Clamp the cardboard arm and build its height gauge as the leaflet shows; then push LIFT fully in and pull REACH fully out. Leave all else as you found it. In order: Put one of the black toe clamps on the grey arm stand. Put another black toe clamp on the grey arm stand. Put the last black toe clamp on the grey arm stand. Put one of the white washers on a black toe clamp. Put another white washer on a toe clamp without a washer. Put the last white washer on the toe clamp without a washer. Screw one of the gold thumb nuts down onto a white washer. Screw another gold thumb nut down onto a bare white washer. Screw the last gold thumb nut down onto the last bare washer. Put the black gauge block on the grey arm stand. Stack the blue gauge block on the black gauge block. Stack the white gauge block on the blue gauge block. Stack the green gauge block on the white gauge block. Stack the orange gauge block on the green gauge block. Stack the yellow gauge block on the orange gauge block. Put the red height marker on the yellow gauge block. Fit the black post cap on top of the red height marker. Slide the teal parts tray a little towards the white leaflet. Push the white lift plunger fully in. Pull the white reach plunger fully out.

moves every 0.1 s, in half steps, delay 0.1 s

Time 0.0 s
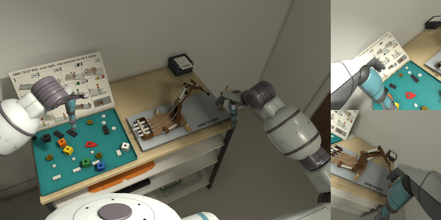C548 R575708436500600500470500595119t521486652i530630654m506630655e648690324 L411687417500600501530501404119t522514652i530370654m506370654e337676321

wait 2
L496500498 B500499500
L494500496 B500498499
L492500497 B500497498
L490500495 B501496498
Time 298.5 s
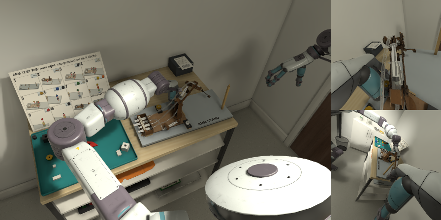C548 R650695475500600500400500500119t521486652i530630654m506630655e691638371 L519732480519598497476501403025t522467653i534421655m509423654e422674373

L501502503500560500500t502478494i499507497m500507496
L502500505500564500500t502473491i499510497m499510496
L503498508500568500500e535550525
L505498509499572497500t499475492m500510497
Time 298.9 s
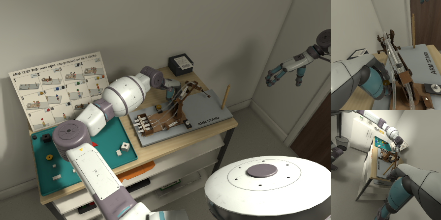C548 R650695475500600500400500500119t521486652i530630654m506630655e691638371 L519732479514598489436501423016t525462652i533426652m508425652e424679375

L505500509499578497500t498476492m500509497
L506500507500582500500t498480494i499505499m500507498
L508500506500564500500t499492498i500502500m500503499
L507500505498538499500t500501500i500500499m500500499
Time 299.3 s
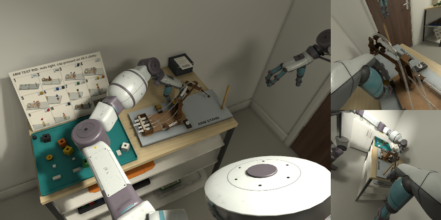C548 R650695475500600500400500500119t521486652i530630654m506630655e691638370 L519732480507598484405501469016t526463653i533426653m508425653e437688384

L505500504498518499500i500499500m500499500
L503500503500508500500i500499500m499498500
Lt498498499i500499500
Li500499500
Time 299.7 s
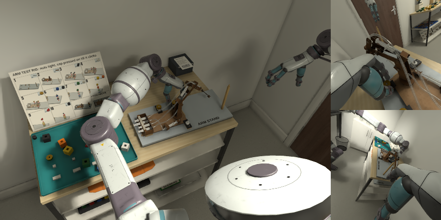C548 R650695475500600500400500500119t521486652i530630654m506630655e691638370 L520732480505598483402501481021t527466653i533425653m508424653e444688388

L502500501500498500500t497498499
L501500503500472500500t497497499e468492483
L498500504500438500500t497496499
L496498500500422500500
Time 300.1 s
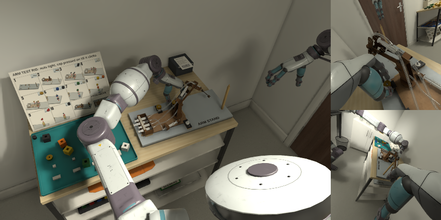C548 R650695476500600500400500500119t521486652i530630654m506630655e691638370 L520732481507598483406500466023t526467653i533424653m508424653e441688386

L497498497501422498500t498494499e427478451
L499498497501428498500t500494499
L502500496501434498500t502494499
L502500496503436499500t503494499e469466476
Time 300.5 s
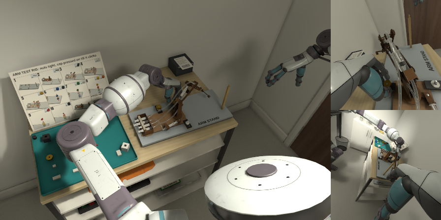C548 R650695475500600500400500500119t521486652i530630654m506630655e691638371 L519732481515598488439500420022t522466653i533424653m508424653e427683377

L502500496503438499500t500497500i500496502m502498502
L503498499502450501500t499500501i500499502m502499502
L502500501502470501500t500491498i500499500m501501499
L501502503500506500500t502480494i499507497m499507496
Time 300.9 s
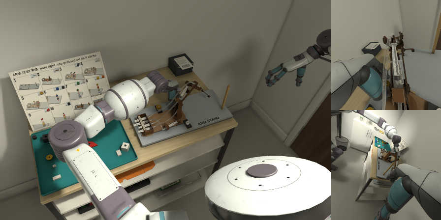C548 R650695475500600500400500500119t521486652i530630654m506630655e691638370 L519732480519598496476501403025t520467653i533422655m509422655e422677373

L500502504499540502500t504473492i499509497m499510496e507506505
L501500507500558500500t503477493i499507498m499507497
L502500510500564500500t502477493m500507498
L505500509500566500500t500478493
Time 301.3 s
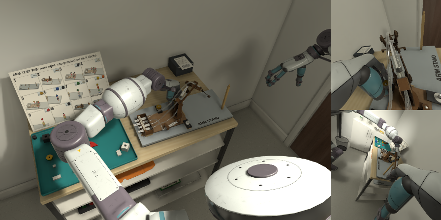C548 R650695475500600500400500500119t521486652i530630654m506630655e691638370 L519732480517598491449501414017t523463653i533426653m508426652e423679374

L505498509500568500500t499479493m500505498
L505500509500574500500t498481494i500503499m500503498e562524545
L505500509500582500500t497483495i500502499m500502499e578516552
L508498508498572499500t498492498i500501500m500501500e583510551
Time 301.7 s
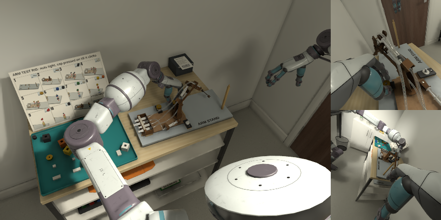C548 R650695475500600500400500500119t521486652i530630654m506630655e691638371 L519732480509598485412501452017t524463653i533426653m508426652e432685380

L508498508498546499500t500501500i499501500m500501500e561502536
L504500506500504500500i499500500m500501500e510498506
L501500503500456500500t499500500m500499500e453494472
L496500500500428500500t499499500i500499500m500498500
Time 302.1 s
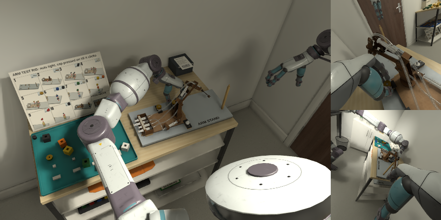C548 R650695476500600500400500500119t521486652i530630654m506630655e691638371 L520732481506598483405501469021t525468653i533425653m509427653e441686387

L495498496501424498500t499498499i500499500
L500500496501428498500i500499500e438470455
L502500496501430498500t501497499m500499500
L499500497501434498500
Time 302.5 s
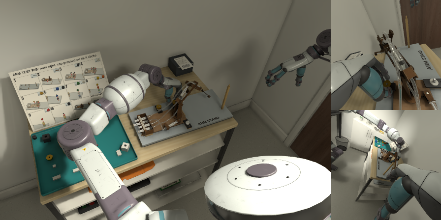C548 R650695475500600500400500500119t521486652i530630654m506630655e691638371 L519732481515598488436500423023t523468653i533424653m509425653e427682377

L499500497501436498500
L499500497502446501500t498500501i501499502m501498502e490468492
L501500498502464501500t498496500i501497501m500498501
L502500501500494500500t500487497i500502499m500503499
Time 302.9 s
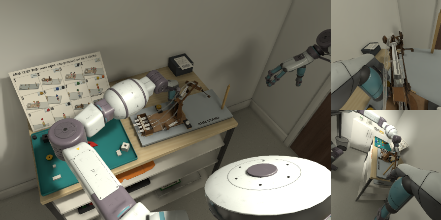C548 R650695475500600500400500500119t521486652i530630654m506630655e691638370 L519732480519598496474501403024t522468653i533423654m509423654e422675373

L501502503499532502500t502477493i499508497m499508496
L500500504499556502500t503476492i499509497m500509496
L501500507500562500500t502476493i499507498m500509497
L503498508501564498500
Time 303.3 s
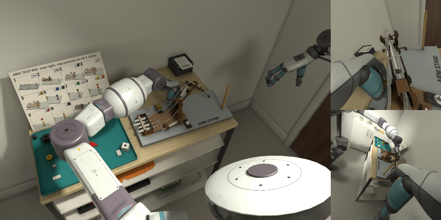C548 R650695475500600500400500500119t521486652i530630654m506630655e691638370 L519732480517598491451501413017t524463652i533426653m509426652e423676374

L505498509501570498500t499477493e543554531
L505500509500576500500t498479494i499505499m499506498
L506500507500580500500t497482495i499504499m500505498
L506500507500574500500t498489497i499502499m500503499
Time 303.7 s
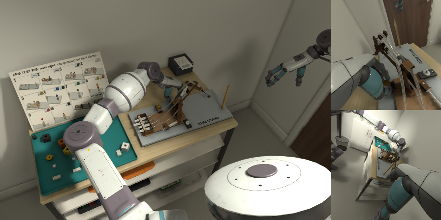C548 R650695475500600500400500500119t521486652i530630654m506630655e691638370 L519732480510598485414501449016t525463653i533426653m508426653e431686380

L506500507498552499500t500498500i500501500m500501500
L504500506498516499500t500501500i500500499m500499500
L500500504500466500500e465492481
L497500501499430502500t498499499i500499500m500498500
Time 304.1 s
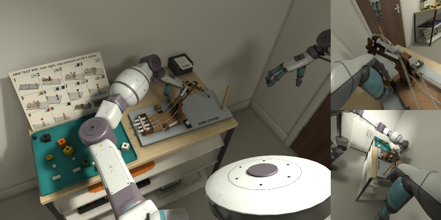C548 R650695476500600500400500500119t521486652i530630654m506630655e691638370 L520732481506598483404501472020t527467654i533426653m509426653e442689387

L495500496500422500500t498498499i500498500m500498500
L498498495501426498500e435474454
L501500498501430498500i500499500
L501500498503434499500
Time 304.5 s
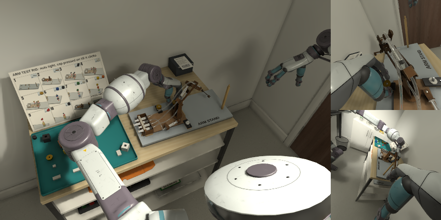C548 R650695475500600500400500500119t521486652i530630654m506630655e691638371 L519732480514598488435500424023t524467653i533424653m509424653e428684378

L500500496503436499500t501498499e475468481
L499498497503444499500t498499500i500497502m500499502
L501498498502460501500t498498500i500495501m500498501
L500500500500486500500t499490498i499500500m500502499
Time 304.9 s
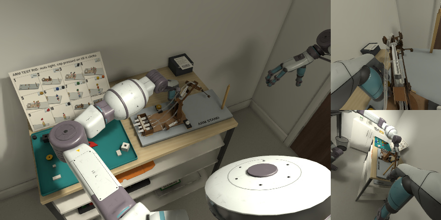C548 R650695475500600500400500500119t521486652i530630654m506630655e691638371 L519732480519598496473501404025t523468653i533421654m509423654e422678373

L501502503500524500500t501479495i499507498m500508497
L500502504500552500500t503470490i499513496m499512494
L501500507500562500500m499510496e519516517
L503500508500564500500t501474492i499507498m499511496
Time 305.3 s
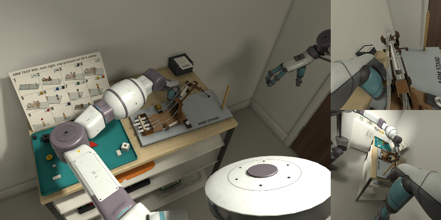C548 R650695475500600500400500500119t521486652i530630654m506630655e691638371 L519732480517598492454501411016t524463652i533426652m508426653e423679373

L505500509500568500500t499476492m500510496
L505500509500572500500t498478493i499504499m500509496
L506502507500578500500t496482494i500503499m500506497
L508500508500578500500t497487497i500501500m500504498e582512553
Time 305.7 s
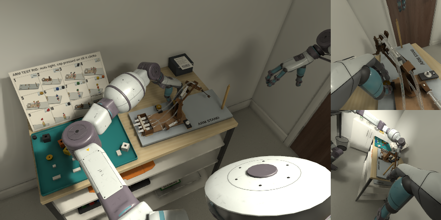C548 R650695475500600500400500500119t521486652i530630654m506630655e691638370 L519732480510598485416501446015t526462653i533426653m508426653e430685379

L508500508500558500500t499496499i500501500m500502499e570502544
L506500507500534500500t500500499i499500500m500499500e547498528
L505500504500516500500t499500500e524496514
Li500499500
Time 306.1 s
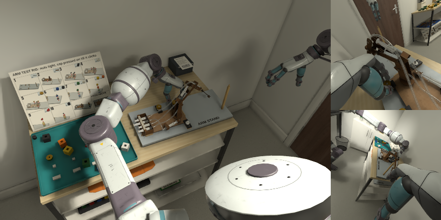C548 R650695475500600500400500500119t521486652i530630654m506630655e691638371 L520732480504598483402501479018t527465653i533426653m508427653e443687387

L501500503t498499500i500498500m500498500
Lt498499499i500497500m500498500
L502502501501498498500m500498500
L502500501499480497500i500499500
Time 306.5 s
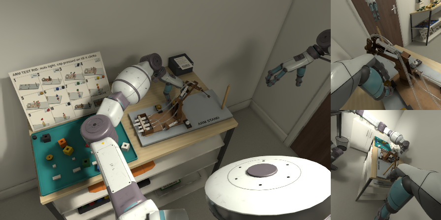C548 R650695475500600500400500500119t521486652i530630654m506630655e691638370 L520732481504598483402501480022t527467653i533424653m508424653e444686388

L499500502498460499500i500501500
L497500501500450500500t498496499i500502500
L498500499503448499500t499496499e442484463
L499500497501448498500
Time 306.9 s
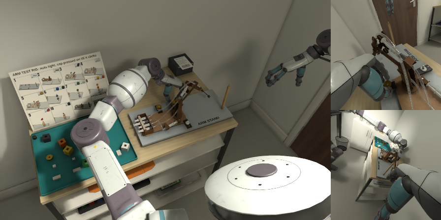C548 R650695476500600500400500500119t521486652i530630654m506630655e691638371 L519732481509598484412500452023t524468653i533424653m508423653e436687384

L500500496501450498500t501495499
L502502496500450500500t502495499
L501500498502448501500t503495499
L501500498503448499500e473468480
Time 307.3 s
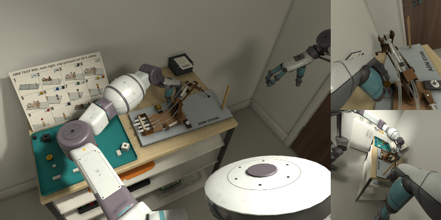C548 R650695476500600500400500500119t521486652i530630654m506630655e691638371 L519732481515598488437500422023t523467652i533425653m508423653e427682377

L501500498501448498500t499499501i501496502m501497502
L501502498500448500500t499493499i501498501m501501500
L503500499502452501500t500484497i500503499m500506498
L500502500502470501500t502473492i499510497m499512495
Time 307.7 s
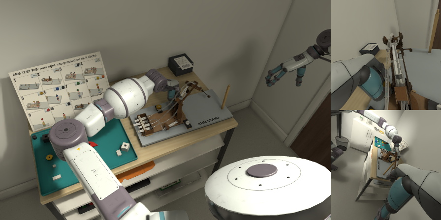C548 R650695475500600500400500500119t521486652i530630654m506630655e691638370 L519732480519598495472501404024t521467653i533423654m509423654e422676374

Lt503471490i498511496m499511495
Lt503471490i499509497m499512495
L500502506499504502500i499507498
L501502507499518502500m500513495
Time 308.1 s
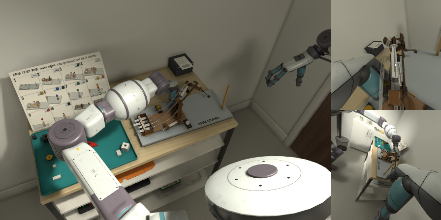C548 R650695475500600500400500500119t521486652i530630654m506630655e691638370 L519731480520598497480501402014t522463652i533430652m508425653e422675373

L501502507500536500500i499504499e505504504
L501504507500544500500
L503504508502546501500t501474491
L504508506500546500500t500482494i500502499m499509496
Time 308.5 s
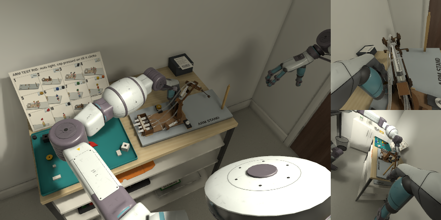C548 R650694475500600500400500500119t521486652i530630654m506630655e691638371 L519731480518598492456501410005t524455650i532432651m509427654e423676374

L504510506500546500500
L504510506500546500500t501487496i500501500m499508496
L504510506500544500500t500487496i500499500m500506496e531520524
L504510506502546501500t500489497m500506497
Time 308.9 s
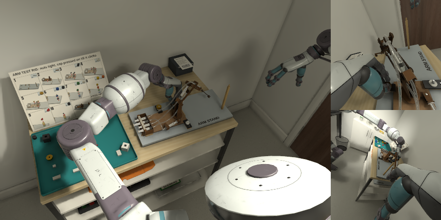C548 R650695475500600500400500500119t521486652i530630654m506630655e691638370 L519730480514598487429501430005t524456651i532433651m509428653e427681377

L505510504503546499500t499490497i500498501m500505498
L505510504501546498500t499491497
L505512504500546500500
L505512504500546500500t499491497m499504498
